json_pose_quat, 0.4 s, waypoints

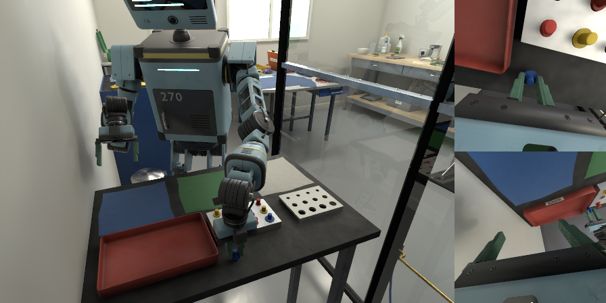R 432 -141 193, 63 22 -75, -34 94 -1, 110. L 621 296 29, -1 0 -100, -50 86 0, 24. Base. Camera 1164 374 629, -88 -15 -45, -17 99 -2
{"right": {"position": [0.432, -0.141, 0.193], "rotation": [0.352, -0.160, 0.921, 0.057], "gripper": 0.110}, "left": {"position": [0.621, 0.296, 0.029], "rotation": [0.007, 0.261, -0.965, 0.000], "gripper": 0.024}, "base": [0.000, 0.000, 0.000]}

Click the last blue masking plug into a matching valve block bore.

{"left": {"gripper": 0.009}}
